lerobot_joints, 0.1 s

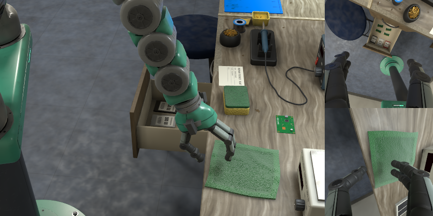R joints 11 10 -4 32 6 -1 12, 596 -338 792, 38 -16 -91, 84 -37 41, 55, tips 0 -37 145, 12 35 146, -12 35 146. L joints 14 11 -1 17 2 25 78, 641 344 978, 0 0 -100, 2 -100 0, 126, tips 0 75 145, 12 -74 147, -12 -74 147. Camera 364 -1091 1553, 12 77 -62, 99 -16 -2
{"right_j1.pos": 11.0, "right_j2.pos": 9.9, "right_j3.pos": -4.1, "right_j4.pos": 32.2, "right_j5.pos": 5.9, "right_j6.pos": -0.6, "right_j7.pos": 12.4, "right_grip.pos": 44, "right_thumb_x.pos": 0.0, "right_thumb_y.pos": -36.7, "right_thumb_z.pos": 145.5, "right_index_x.pos": 11.5, "right_index_y.pos": 35.5, "right_index_z.pos": 146.4, "right_middle_x.pos": -11.5, "right_middle_y.pos": 35.4, "right_middle_z.pos": 146.4, "left_j1.pos": 13.7, "left_j2.pos": 11.3, "left_j3.pos": -1.0, "left_j4.pos": 17.4, "left_j5.pos": 1.7, "left_j6.pos": 25.5, "left_j7.pos": 78.4, "left_grip.pos": 100, "left_thumb_x.pos": 0.0, "left_thumb_y.pos": 75.2, "left_thumb_z.pos": 145.4, "left_index_x.pos": 11.5, "left_index_y.pos": -74.1, "left_index_z.pos": 146.5, "left_middle_x.pos": -11.5, "left_middle_y.pos": -74.1, "left_middle_z.pos": 146.5}

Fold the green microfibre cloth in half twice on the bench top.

{"right_j1.pos": 11.2, "right_j2.pos": 10.1, "right_j3.pos": -3.8, "right_j4.pos": 32.2, "right_j5.pos": 5.4, "right_j6.pos": -0.9, "right_j7.pos": 11.9, "right_grip.pos": 44, "right_thumb_x.pos": 0.0, "right_thumb_y.pos": -37.0, "right_thumb_z.pos": 145.5, "right_index_x.pos": 11.5, "right_index_y.pos": 36.3, "right_index_z.pos": 146.4, "right_middle_x.pos": -11.5, "right_middle_y.pos": 36.3, "right_middle_z.pos": 146.4, "left_j1.pos": 13.7, "left_j2.pos": 11.3, "left_j3.pos": -1.0, "left_j4.pos": 17.4, "left_j5.pos": 1.7, "left_j6.pos": 25.5, "left_j7.pos": 78.4, "left_grip.pos": 100, "left_thumb_x.pos": 0.0, "left_thumb_y.pos": 75.2, "left_thumb_z.pos": 145.4, "left_index_x.pos": 11.5, "left_index_y.pos": -74.1, "left_index_z.pos": 146.5, "left_middle_x.pos": -11.5, "left_middle_y.pos": -74.1, "left_middle_z.pos": 146.5}
